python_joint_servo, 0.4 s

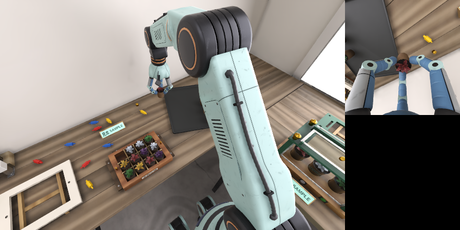R joints 8 33 76 2 62 -38, 561 -82 130, 0 0 -100, 88 48 0, 32, tips 0 -23 146, 22 13 146, -21 12 146. Torso joints 236. Base. Camera 40 170 657, 53 -33 -78, -52 -85 0
arm.servo_j([0.145, 0.568, 1.331, 0.028, 1.080, -0.658])
arm.gripper.move(0.032)
arm.move_thumb(0.000, -0.023, 0.146)
arm.move_index(0.022, 0.013, 0.146)
arm.move_middle(-0.021, 0.012, 0.146)
torso.move(0.236)
base.move(0.000, 0.000, 0.000)

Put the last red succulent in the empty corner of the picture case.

arm.servo_j([-0.006, 0.420, 1.595, 0.002, 0.963, -0.595])
arm.gripper.move(0.017)
arm.move_thumb(0.000, -0.015, 0.144)
arm.move_index(0.012, 0.007, 0.142)
arm.move_middle(-0.010, 0.006, 0.142)
